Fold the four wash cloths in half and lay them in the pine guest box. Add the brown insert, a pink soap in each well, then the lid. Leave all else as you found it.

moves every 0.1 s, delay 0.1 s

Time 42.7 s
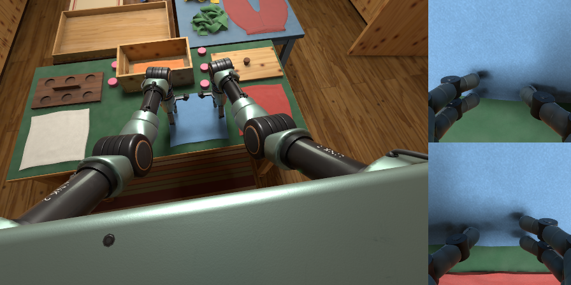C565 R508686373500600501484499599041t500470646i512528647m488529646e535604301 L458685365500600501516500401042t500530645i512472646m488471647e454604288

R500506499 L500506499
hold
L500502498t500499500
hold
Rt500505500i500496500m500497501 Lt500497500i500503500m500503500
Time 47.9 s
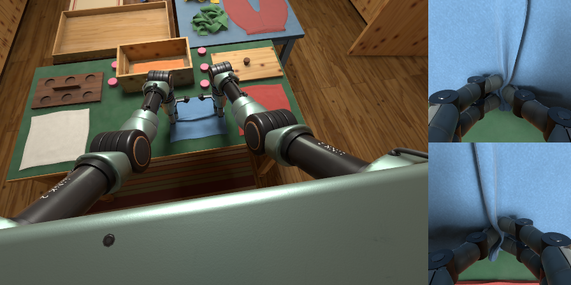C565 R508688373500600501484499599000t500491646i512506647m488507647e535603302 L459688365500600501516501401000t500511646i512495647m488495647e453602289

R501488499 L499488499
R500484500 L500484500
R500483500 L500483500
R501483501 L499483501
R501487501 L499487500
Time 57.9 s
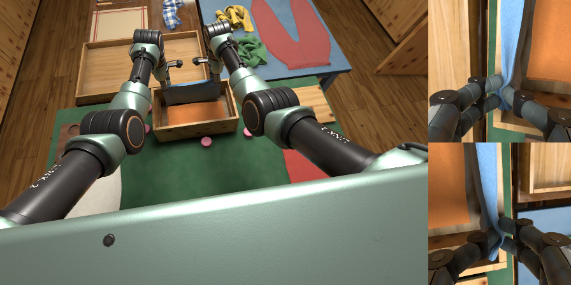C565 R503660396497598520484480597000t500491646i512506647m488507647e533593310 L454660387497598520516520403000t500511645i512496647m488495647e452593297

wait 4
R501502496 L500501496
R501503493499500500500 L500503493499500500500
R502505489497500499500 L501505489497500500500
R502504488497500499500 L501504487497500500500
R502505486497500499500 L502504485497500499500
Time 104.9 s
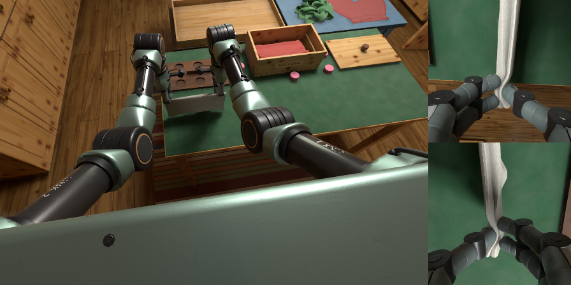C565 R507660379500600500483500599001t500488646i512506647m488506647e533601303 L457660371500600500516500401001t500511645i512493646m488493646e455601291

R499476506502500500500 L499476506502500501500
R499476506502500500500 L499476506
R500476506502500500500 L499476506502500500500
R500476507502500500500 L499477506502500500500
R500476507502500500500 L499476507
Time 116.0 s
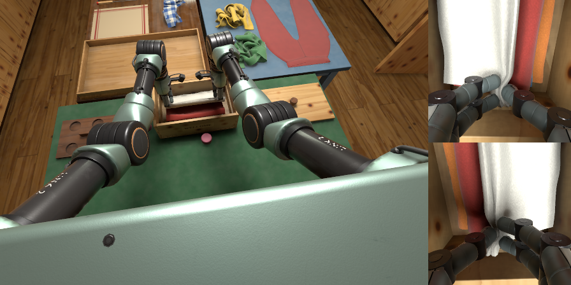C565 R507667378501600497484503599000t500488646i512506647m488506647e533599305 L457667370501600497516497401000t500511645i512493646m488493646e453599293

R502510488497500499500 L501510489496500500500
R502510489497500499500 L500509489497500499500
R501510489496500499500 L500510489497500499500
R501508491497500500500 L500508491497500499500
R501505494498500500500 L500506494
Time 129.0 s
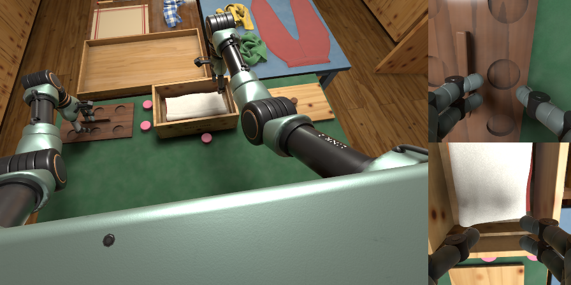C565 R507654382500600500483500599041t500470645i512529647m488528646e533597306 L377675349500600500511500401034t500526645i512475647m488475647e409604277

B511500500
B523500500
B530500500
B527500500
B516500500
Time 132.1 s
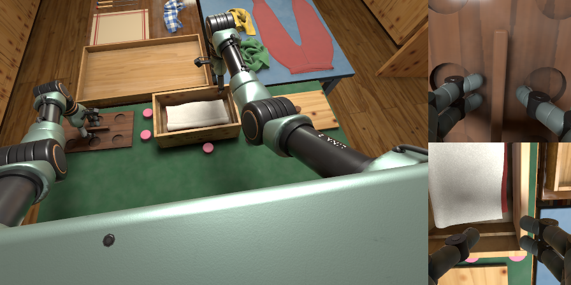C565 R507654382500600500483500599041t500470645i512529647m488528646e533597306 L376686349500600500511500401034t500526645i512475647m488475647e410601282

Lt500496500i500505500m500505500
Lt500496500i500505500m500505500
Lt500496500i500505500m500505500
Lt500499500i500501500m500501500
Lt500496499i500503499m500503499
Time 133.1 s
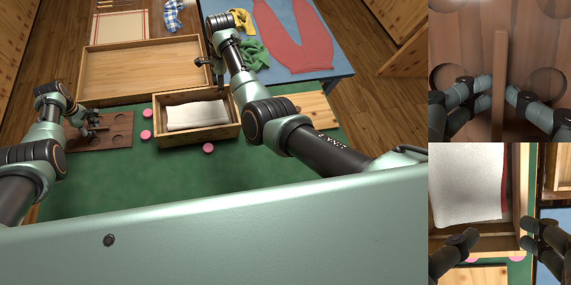C565 R507654382500600500483500599041t500470645i512529647m488528646e533597306 L376686349500600500511500401010t500513644i512486646m488486646e410601282

Lt500499500i500502500m500502500
hold
Lt500500501i500501500m500501500
Lt500497499i500503499m500503499
Li500504499m500504499
Lt500496499i500505499m500505499
Lt500496499
hold
Lt500495499
Lt500495498m500505498
Li500505498
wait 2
L501499499
L501497499
L501495499
L501492499
L501491499
L501491499
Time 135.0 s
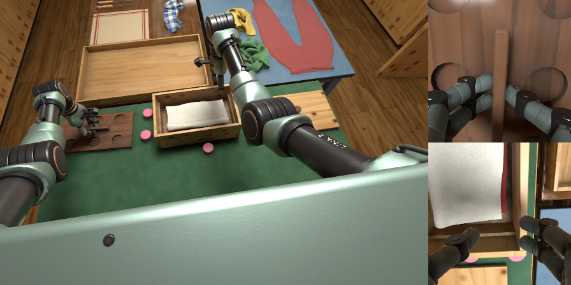C565 R507654382500600500483500599041t500470645i512529647m488528646e533597306 L377685349500600500511500401009t500512644i512487646m488487646e410601280

L501491499
L502491499
L501493499
L501495499
hold
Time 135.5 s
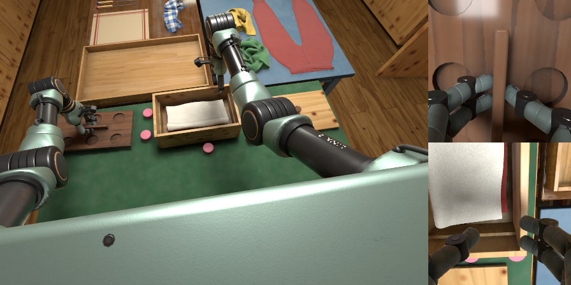C565 R507654382500600500483500599041t500470645i512529647m488528646e533597306 L377681349500600500511500401009t500513644i512487646m488487646e410603278

hold
L501498499
hold
L501497499
L502494498
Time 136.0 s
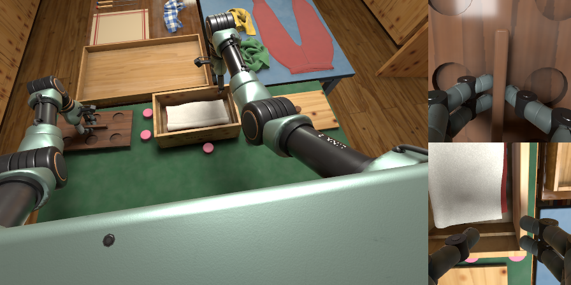C565 R507654382500600500483500599041t500470645i512529647m488528646e533597306 L377680349500600500511500401009t500513644i512487646m488487646e410603278

L502489498
L502484498501500499500
L502480498
L502479498501499499500
L503479498
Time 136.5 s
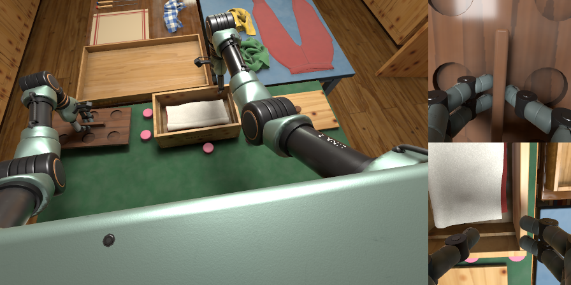C565 R507654382500600500483500599041t500470645i512529647m488528646e533597306 L377674349501600501511501401009t500513644i512487646m488487646e409605275

L504480498500499499500
L504481499
L505482499501499499500
L506482499501499499500
L509482499
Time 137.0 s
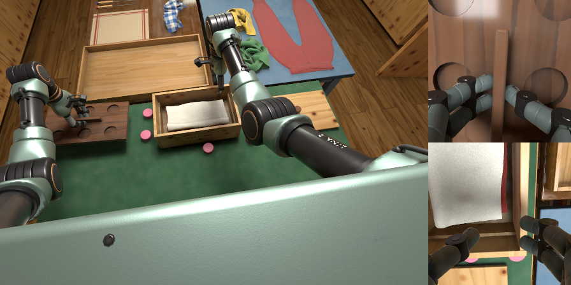C565 R507654382500600500483500599041t500470645i512529647m488528646e533597306 L378664348502600502513502401009t500513644i512487646m488487646e407606273

L511482500500499499500
L514482501
L516482501
L518484501500499500500
L518485500
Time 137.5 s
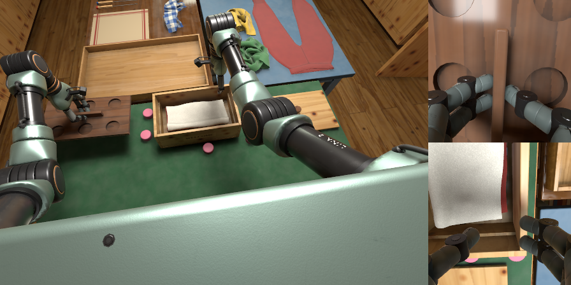C565 R507654382500600500483500599041t500470645i512529647m488528646e533597306 L384656349503600502514502401009t500513644i512487646m488487646e408607272

L518488500501499499500
L518490501501499499500
L518494501
L518496501500499500500
L518499500
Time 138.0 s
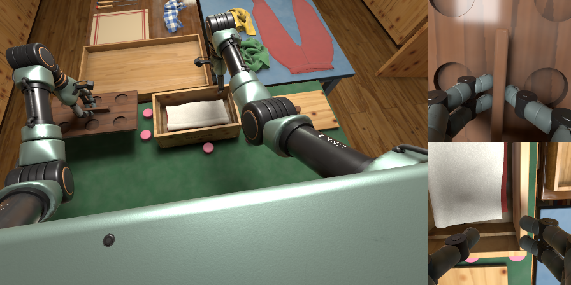C565 R507654382500600500483500599041t500470645i512529647m488528646e533597306 L393651350504600503516503401009t500513644i512487646m488487646e412609272

L518499501
L518498501
L518498501
L519499500
L519499500
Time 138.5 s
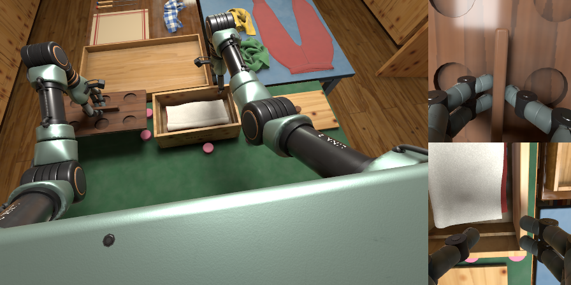C565 R507654382500600500483500599041t500470645i512529647m488528646e533597306 L401651351504600503516503401009t500513644i512487646m488487646e417611273

L519499500
L519498501
L520499501
L520499501
L520499500
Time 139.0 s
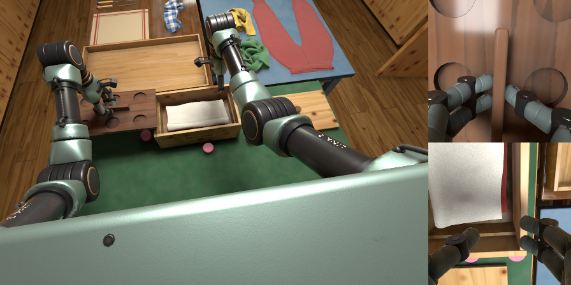C565 R507654382500600500483500599041t500470645i512529647m488528646e533597306 L411651352504600503516503401009t500513644i512487646m488487646e424613274

L520498500
L520499501
L521499501
L522499501
L522499501
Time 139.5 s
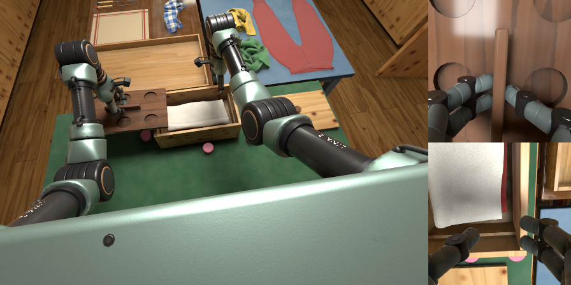C565 R507654382500600500483500599041t500470645i512529647m488528646e533597306 L421651353504600503516503401009t500513644i512487646m488487646e431614275

L521499501
L522499501
L522499501
L523499501
L523499501
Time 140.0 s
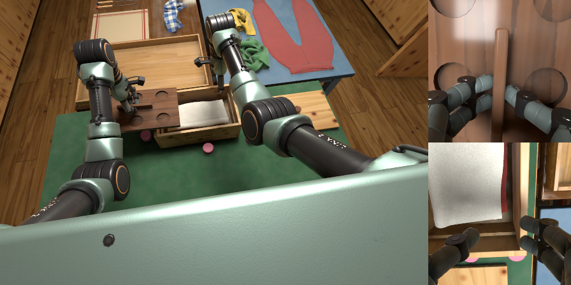C565 R507654382500600500483500599041t500470645i512529647m488528646e533597306 L432650354504600503516503401009t500513644i512487646m488487646e440615276

L522499501
L518500500
L513500500
L507499499
hold
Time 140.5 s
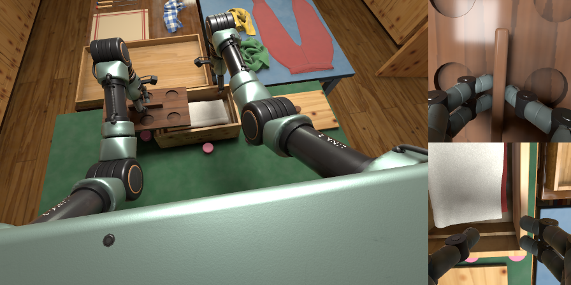C565 R507654382500600500483500599041t500470645i512529647m488528646e533597306 L441650355504600503516503401009t500513644i512487646m488487646e447615276

L500499499
hold
B500499500
B500492500
B500478500
B501462500
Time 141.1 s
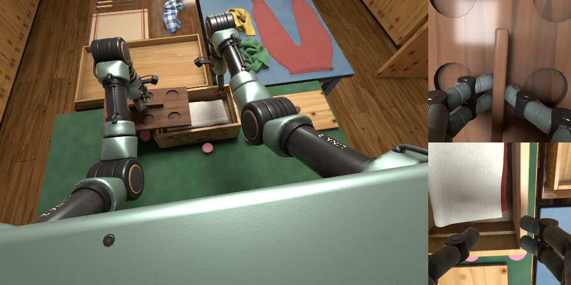C565 R507654382500600500483500599041t500470645i512529647m488528646e533597306 L441650355504600503516503401009t500513644i512487646m488487646e449614277

Lt500494497i500504499m500504499 B501449500
B500440500
B500439500
B500441500
B501450500
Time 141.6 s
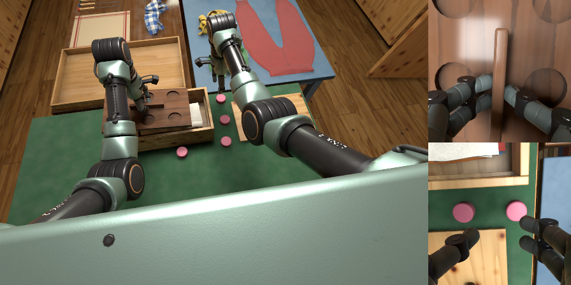C565 R506654382500600500484500599041t500470645i512529647m488528646e528597305 L440650355504600503516503401008t500512644i512487646m488487646e444614276

B500464500
B500478500
hold
hold
hold
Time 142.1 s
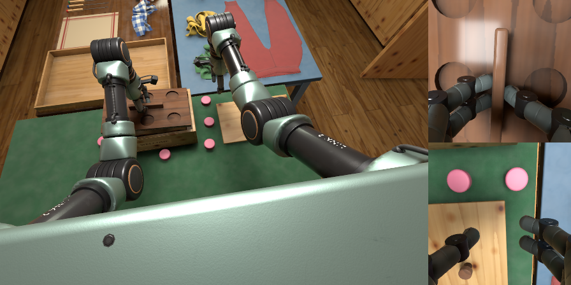C565 R506654382500600500483500599041t500470645i512529647m488528646e531597306 L440650355504600503516503401008t500512644i512487646m488487646e446614276

hold
hold
hold
L504501500
L504503500
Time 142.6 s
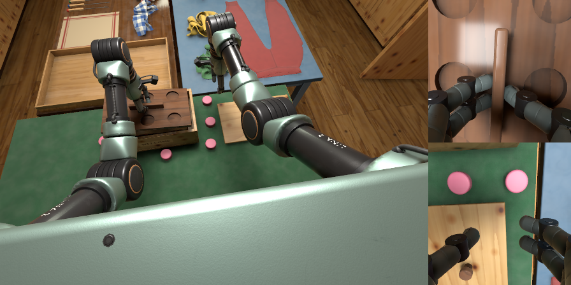C565 R507654382500600500483500599041t500470645i512529647m488528646e532597306 L441650355504600503516503401008t500512644i512487646m488487646e447614276

R499500498 L503506500
L502509500
L502511500
L501511499
L501509499
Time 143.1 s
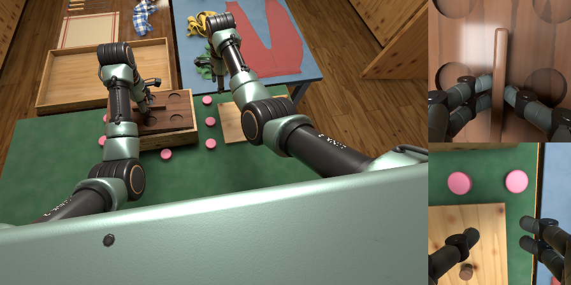C565 R507654382500600500483500599041t500470645i512529647m488528646e533597306 L442655356504600503516502401008t500512644i512487646m488487646e449615276

L500507499
L500503499
Lt500495498i500506498m500506498
hold
hold
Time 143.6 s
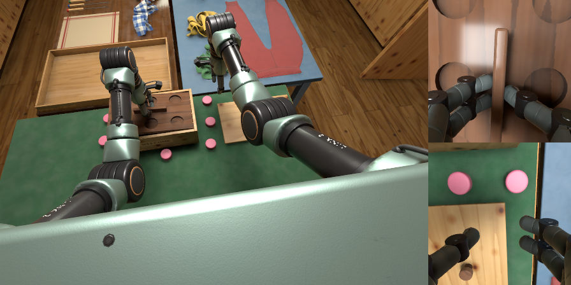C565 R507654382500600500483500599041t500470645i512529647m488528646e533597306 L442657356504600503516503401008t500512644i512487646m488487646e449615276

hold
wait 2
L500499499
hold
hold
L500502498
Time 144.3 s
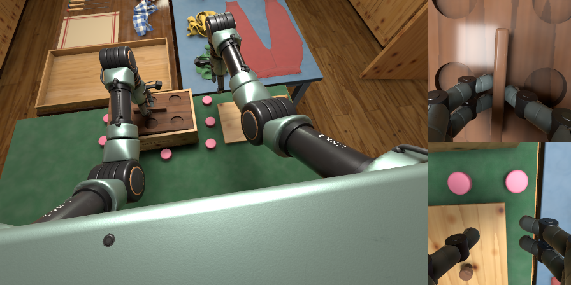C565 R507654382500600500483500599041t500470645i512529647m488528646e533597306 L442657356504600503516503401008t500512644i512487646m488487646e448615276

L500506498
L500510498500499500500
L500511499
L500512499
L500512499
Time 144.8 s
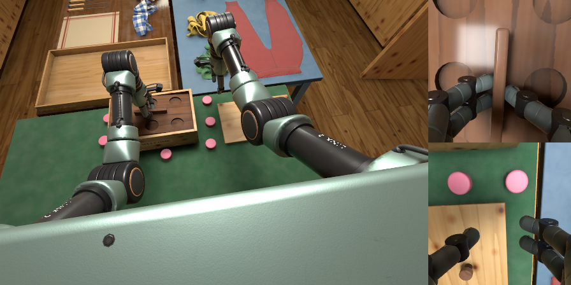C565 R507654382500600500483500599041t500470645i512529647m488528646e533597306 L442661355504600503517502401008t500512644i512487646m488487646e448616275

L500510498
L501507498
L501503499
hold
hold
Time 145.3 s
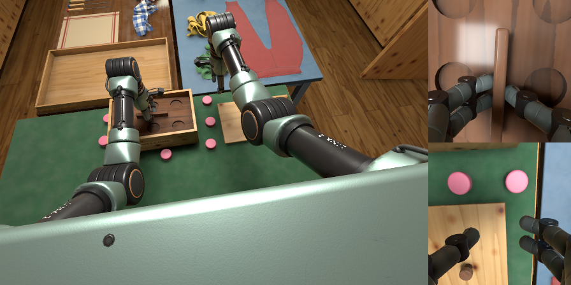C565 R507654382500600500483500599041t500470645i512529647m488528646e533597306 L442666355504600503517502402008t500512644i512487646m488487646e448616274

L500501499
L500504499500500501500
L501507499499500502500
L502508499498500502500
L502508499498500502500
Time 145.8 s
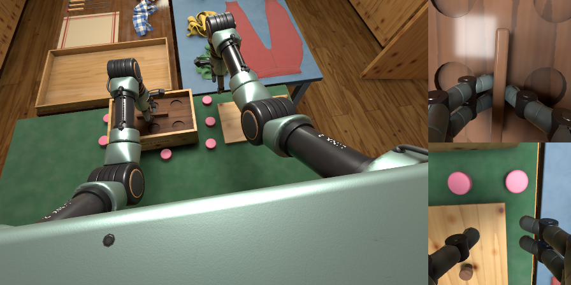C565 R507654382500600500483500599041t500470645i512529647m488528646e533597306 L442667355503600503517502401008t500513644i512487646m488487646e448616274

L501508499499500502500
L502506499499501502500
L502505499
hold
hold
